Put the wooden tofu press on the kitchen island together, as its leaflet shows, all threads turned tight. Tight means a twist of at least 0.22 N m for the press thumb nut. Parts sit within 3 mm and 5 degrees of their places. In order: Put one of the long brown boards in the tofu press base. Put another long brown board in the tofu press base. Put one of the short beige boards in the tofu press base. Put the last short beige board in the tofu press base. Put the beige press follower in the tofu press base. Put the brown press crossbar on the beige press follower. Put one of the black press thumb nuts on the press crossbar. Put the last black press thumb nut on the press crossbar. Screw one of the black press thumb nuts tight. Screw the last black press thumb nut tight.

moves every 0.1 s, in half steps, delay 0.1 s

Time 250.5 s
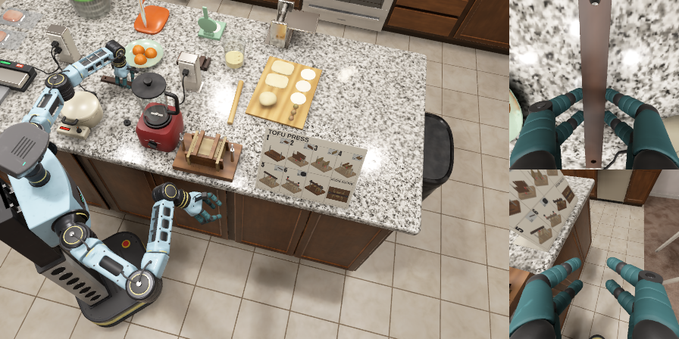C560 R477837402573568502502500400034t518475631i519525631m481525631r481475631e427808325 L356877592500600501474501403023t519520630i519480630m481480630r481520630e311817529

hold
hold
hold
L500482500
L501466503
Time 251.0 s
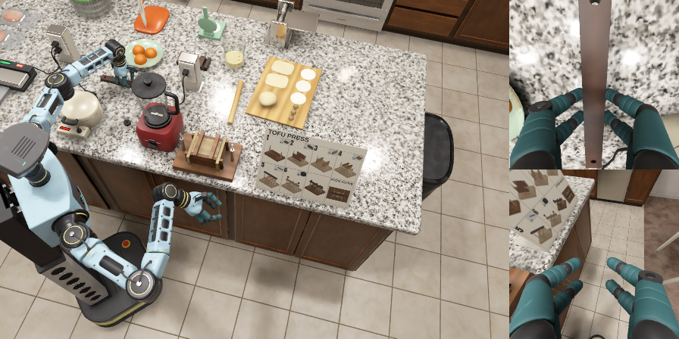C560 R477837402573568502502500400034t518475631i519525631m481525631r481475631e427808325 L356875592500600500474500403023t519520630i519480630m481480630r481520630e311816529

L500446507
L499434509
L501422510
L500412507
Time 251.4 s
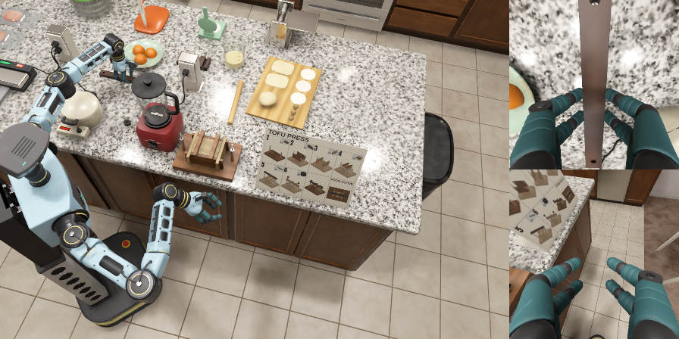C560 R477837402573568502502500400034t518475631i519525631m481525631r481475631e427808325 L356868593500600500474500403023t519520630i519480630m481480630r481520630e313814529

L499408502
L500412493
L497420486
L496432483
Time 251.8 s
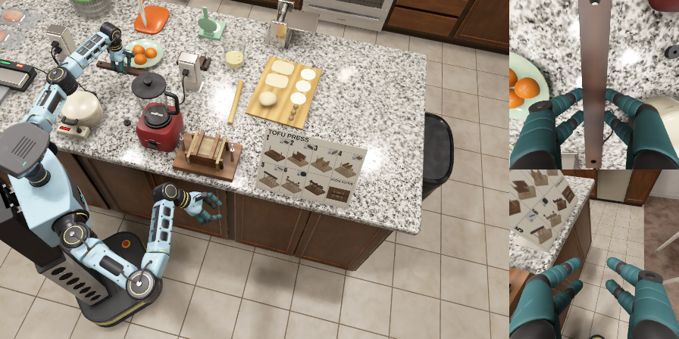C560 R477837402573568502502500400034t518475631i519525631m481525631r481475631e427808325 L357853594500600500474500403023t519520630i519480630m481480630r481520630e317808528

L496444483
L498458485
L499472487
hold
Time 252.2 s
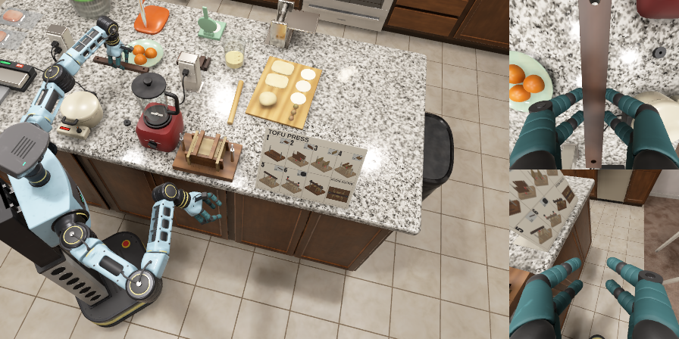C560 R477837402573568502502500400034t518475631i519525631m481525631r481475631e427808325 L356844592500600501474501403023t519520630i519480630m481480630r481520630e315804528

hold
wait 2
R499496497 L498494496
R499486497e501488503 L498484496e509486501
R499472497e501472503 L498470496e509470501
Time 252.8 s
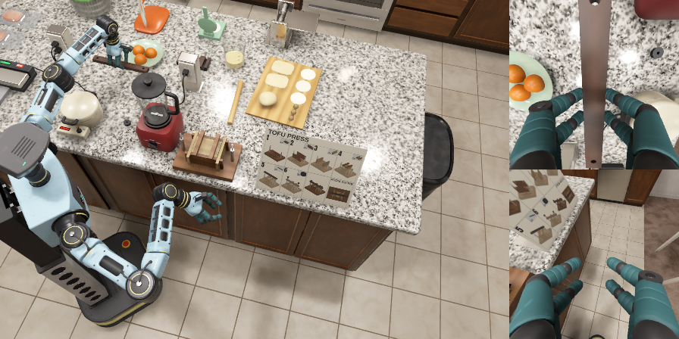C560 R477837402573568502502500400034t518475631i519525631m481525631r481475631e427808325 L356843592500600500474500403023t519520630i519480630m481480630r481520630e315804528

R498456496e503460502 L498454496e510458499
R498446496e503454502 L498446496e513452499
R498448496e502458504 L498448496e512454500
R499450497e505456503 L498448496e510452499
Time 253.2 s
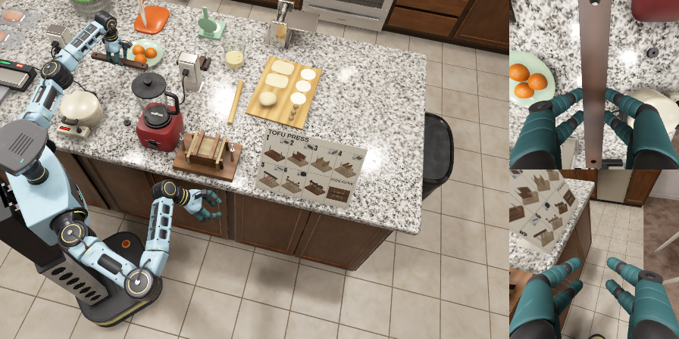C560 R477831402573568502502500400034t518475631i519525631m481525631r481475631e427803325 L356837592500600500474500403023t519520630i519480630m481480630r481520630e315798528

R498456499e502458504 L499454497e507454500
R498454499e502454504 L499452497e506452499
R497452498e501452503 L498450496e506452502
R498450496e502450501 L498450496e506450499
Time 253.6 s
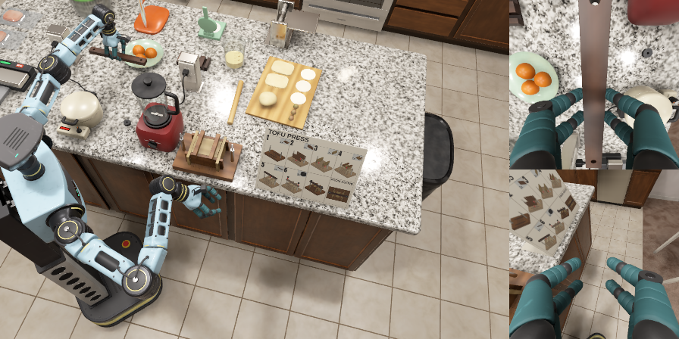C560 R477823402573568502502500400034t518475631i519525631m481525631r481475631e427796325 L356829592500600500474500403023t519520630i519480630m481480630r481520630e316790528

R498452496e503452502 L496452495e507454500
R499460497e501460503 L498460496e506460499
R499464497e502464504 L499462494e506464502
R499462497e503462502 L499460494e506462502
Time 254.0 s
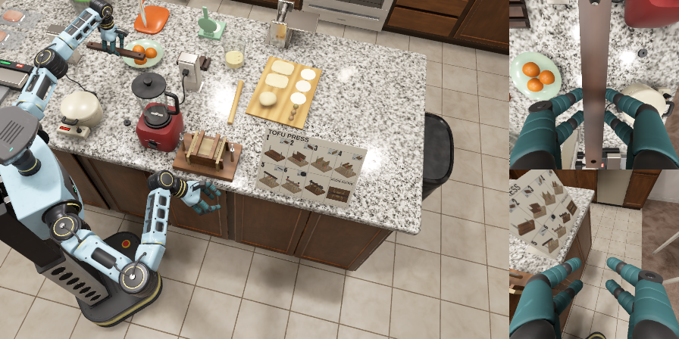C560 R477815402573568502502500400034t518475631i519525631m481525631r481475631e427788325 L356822592500600500474500403023t519520630i519480630m481480630r481520630e316783528

R499460497e501462503 L498458496e506460502
R499456497e503456502 L498454496e507456500
R498456496e503456502 L498456496e507456500
R498456496e501458503 L498456496e507456500
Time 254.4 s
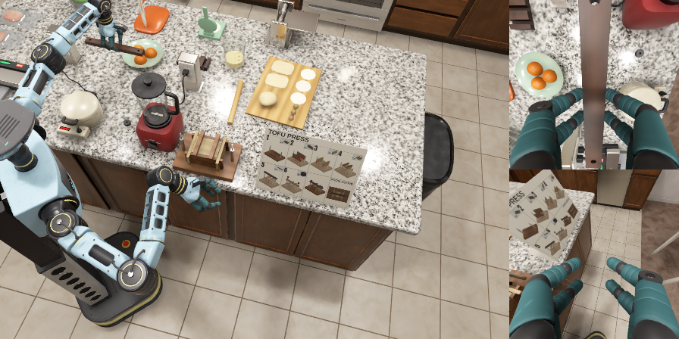C560 R477809402573568502502500400034t518475631i519525631m481525631r481475631e427781325 L356815592500600500474500403023t519520630i519480630m481480630r481520630e316776528

R498462496e501462503 L498462496t500476489m500538477e506460502
R499474497e502464501 L498470496e502464501
L499484494
hold
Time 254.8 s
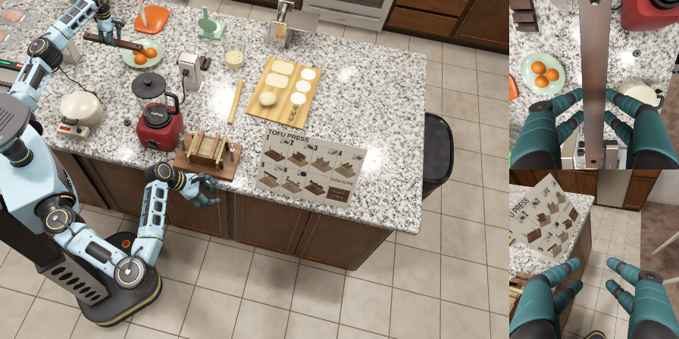C560 R477803402573568502502500400034t518475631i519525631m481525631r481475631e427775325 L356809592500600500474500403023t519520630i519480630m481480630r481520630e315770528

hold
hold
hold
L498496496 B501498502
B504492510
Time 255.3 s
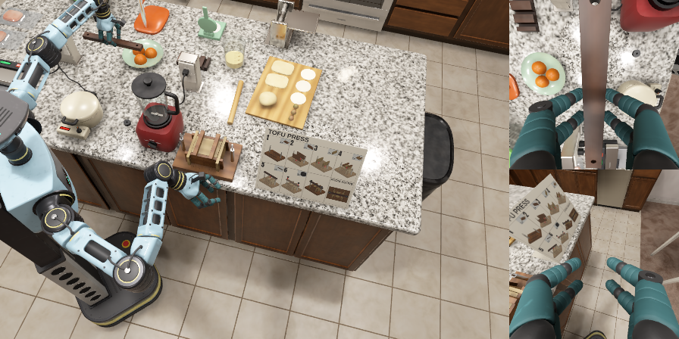C560 R477802402573568502502500400034t518475631i519525631m481525631r481475631e427773325 L356809592500600500474500403023t519520630i519480630m481480630r481520630e315769528

B509483521
B514473532
B518465542
B522458552
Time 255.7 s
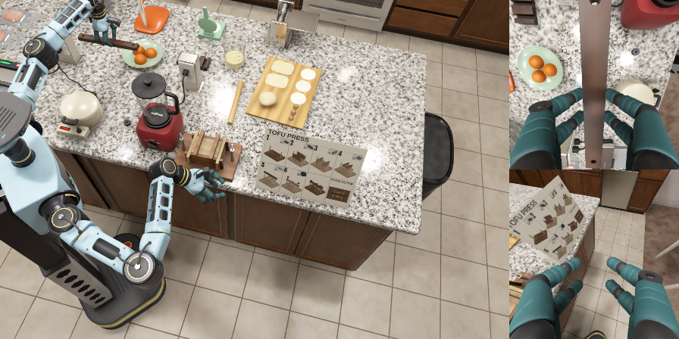C560 R482802408573568506508500400034t518475631i519525631m481525631r481475631e438773327 L351809590500600500480500402023t519520630i519480630m481480630r481520630e314768524

B526452559
B529447565
R497498501 B531444570
B533441574
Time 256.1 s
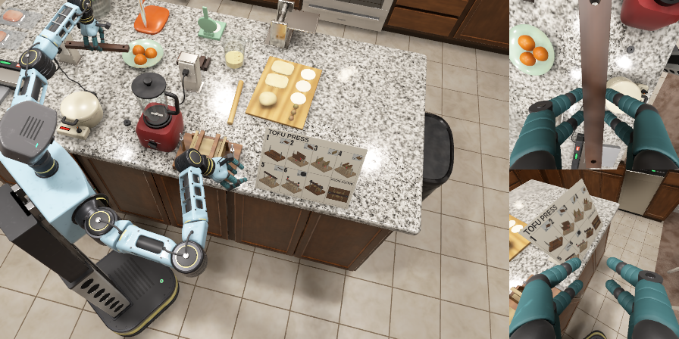C560 R501802424571568519525500403034t518475631i519525631m481525631r481475631e470773338 L340808581500600500497500400023t519520630i519480630m481480630r481520630e314768510

B534440575
B533441574
B532443571
B530446567
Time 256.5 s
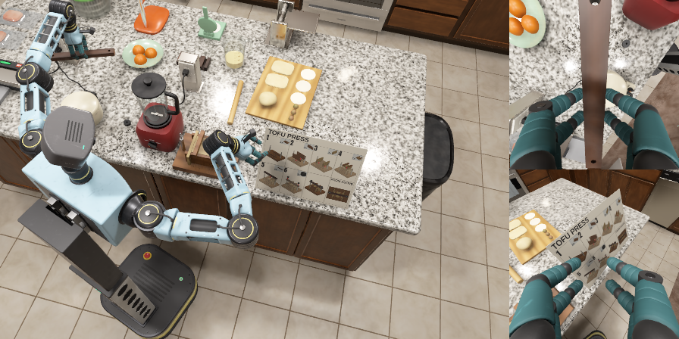C560 R518802451565568534546500411034t518475631i519525631m481525631r481475631e507773360 L326808568500600500519500402023t519520630i519480630m481480630r481520630e317768493

B527450561
B523456554
B520463546
B516471536
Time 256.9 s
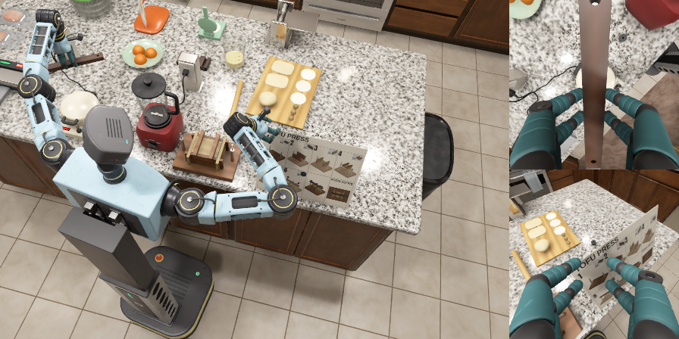C560 R528803475557568545562500421034t518475631i519525631m481525631r481475631e533773384 L318808555499600500537501407023t519520630i519480630m481480630r481520630e321768480

B511480525
B505489514
hold
hold
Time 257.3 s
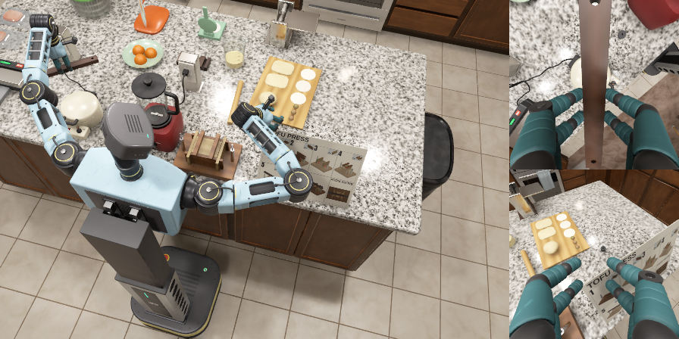C560 R531803487553568550568500427034t518475631i519525631m481525631r481475631e543773396 L315808549499600500544500410023t519520630i519480630m481480630r481520630e324768474

hold
hold
hold
hold
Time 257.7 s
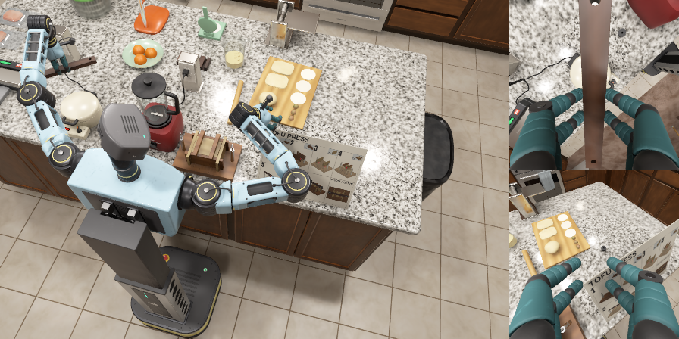C560 R529802486554568550568500427034t518475631i519525631m481525631r481475631e543773396 L313808549500600500545500410023t519520630i519480630m481480630r481520630e324768474

hold
hold
hold
hold
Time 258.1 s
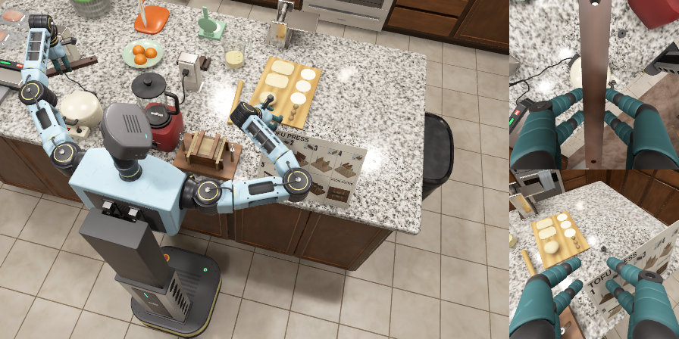C560 R530802487554568550568500427034t518475631i519525631m481525631r481475631e543773396 L314808549500600500544500410023t519520630i519480630m481480630r481520630e324768474

Lt500476490r500461476
hold
hold
L513492482503502499500
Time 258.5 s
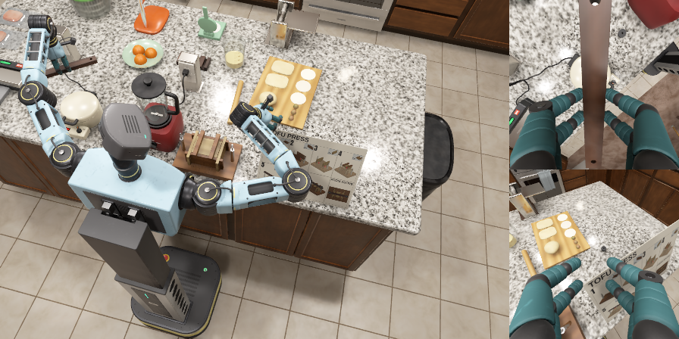C560 R530802487554568550568500427034t518475631i519525631m481525631r481475631e543773396 L314808549500600500544500410023t519520630i519480630m481480630r481520630e324768474

L526484469504504498500
L540476452507504497500
L550472439508506495500
L563466426509508494500
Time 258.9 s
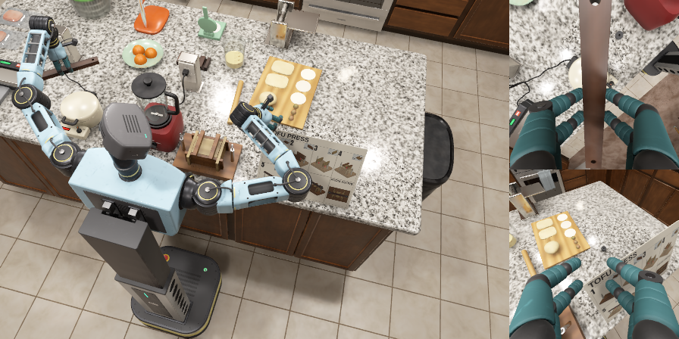C560 R530802487554568550568500427034t518475631i519525631m481525631r481475631e543773396 L317807546500600502543502410023t519520630i519480630m481480630r481520630e318770470

L576462418510508492500
L583456410511510490500
L589454405511510490500
L591452401512512489500
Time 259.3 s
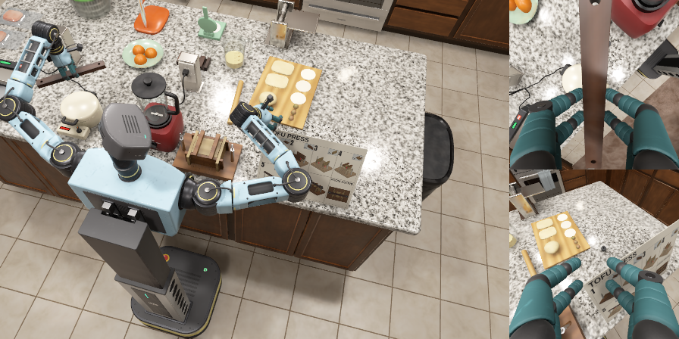C560 R530802486554568550568500427034t518475631i519525631m481525631r481475631e543773396 L328801534503600509539507408023t519520630i519480630m481480630r481520630e308771459

L592452399512512489500
L592452399512512489500
L592452399511512490500
L592452399511512490500
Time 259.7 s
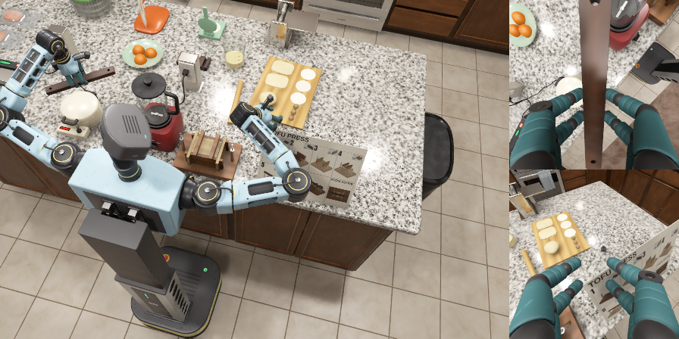C560 R530802486554568550568500427034t518475631i519525631m481525631r481475631e543773396 L343793519509598517533513407023t519520630i519480630m481480630r481520630e302772450

L593454401511512490500
L594456403511512490500
L597460405508512491500
L603468409508514491500
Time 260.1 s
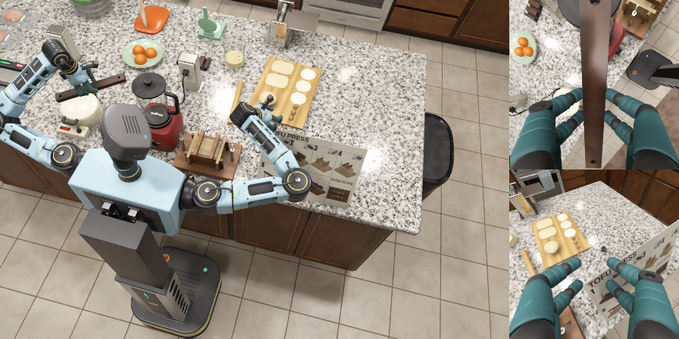C560 R530802486554568550568500427034t518475631i519525631m481525631r481475631e543773396 L359786503514596523528518406023t519520630i519480630m481480630r481520630e300771447

L608474412507514493500e522474533
L614482416508516495500e531470548
L616490422507516497500
L622502430505516496500
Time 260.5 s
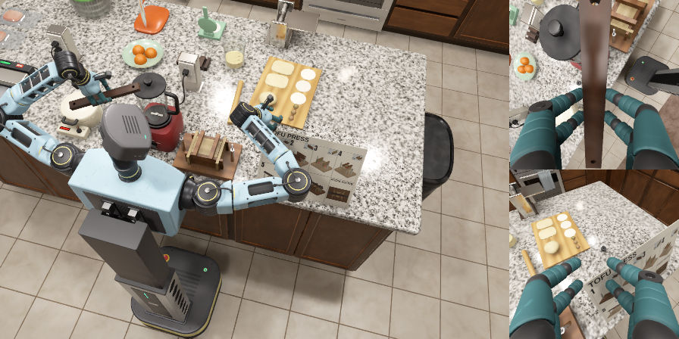C560 R530802486554568550568500427034t518475631i519525631m481525631r481475631e543773396 L376781489519594527522523405023t519520630i519480630m481480630r481520630e303767452

L626514440502516497500
L627528452500518500500
L627540464498518503500
L624552476497518505500e608482580
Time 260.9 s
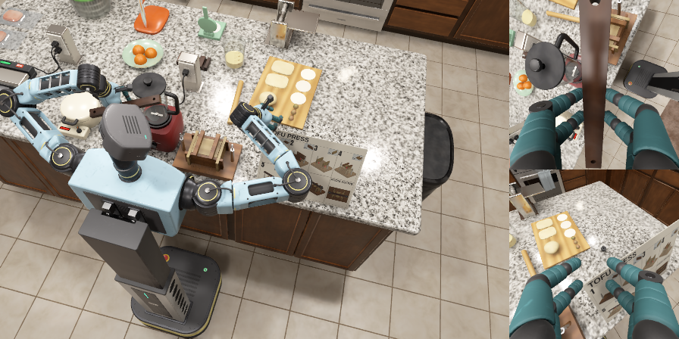C560 R530802486554568550568500427034t518475631i519525631m481525631r481475631e543773396 L399784478522594527512525404023t519520630i519480630m481480630r481520630e319761468

L621564489494516506500e610490569
L615574501493516507500
L609584512492516509500
L602590522489516510500
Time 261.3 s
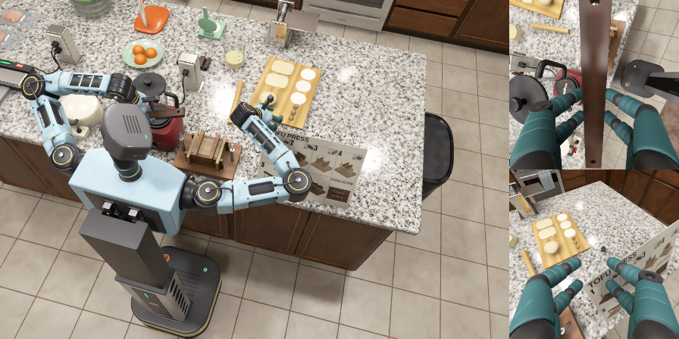C560 R530802486554568550568500427034t518475631i519525631m481525631r481475631e543773396 L416793477520595523503522403023t519520630i519480630m481480630r481520630e333760477

L598594529488514511500
L595596534488514511500
L591596536490512512500
L591596536490512512500
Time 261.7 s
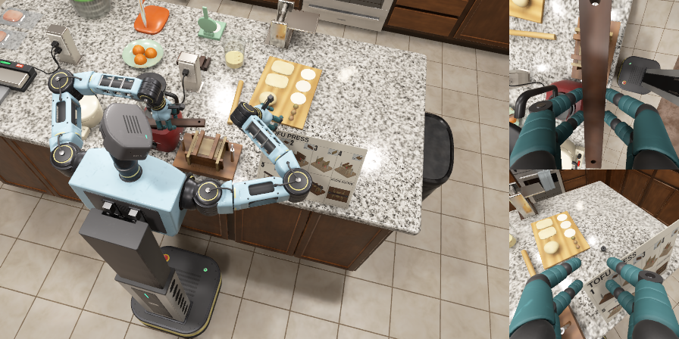C560 R530802486554568550568500427034t518475631i519525631m481525631r481475631e543773396 L433808481514598514493515401023t519520630i519480630m481480630r481520630e350765484

L591596536490512512500
L588594537491514511500
L585592534491512511500
L575584531494512510500
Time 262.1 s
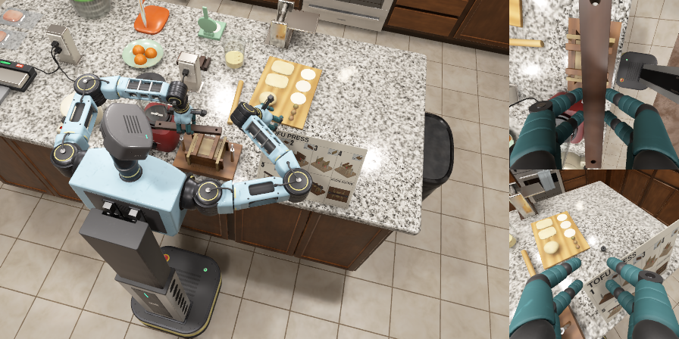C560 R530802486554568550568500427034t518475631i519525631m481525631r481475631e543773396 L448824487506600506486507401023t519520630i519480630m481480630r481520630e368771485

L566576527495510508500
L551564520497508505500
L538556515498506503500
L521546508
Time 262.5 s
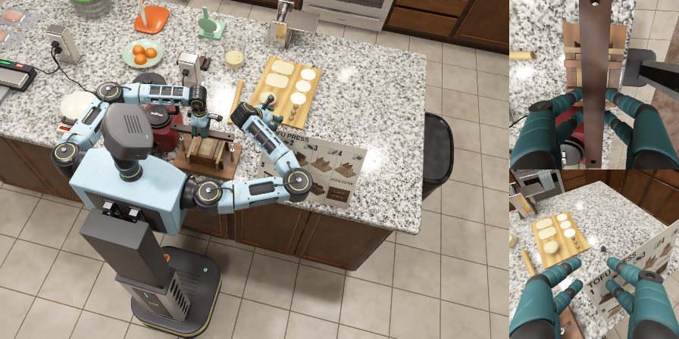C560 R530802486554568550568500427034t518475631i519525631m481525631r481475631e543773396 L460838492500600501479501402023t519520630i519480630m481480630r481520630e384778482

L510536504
hold
L498510499
hold
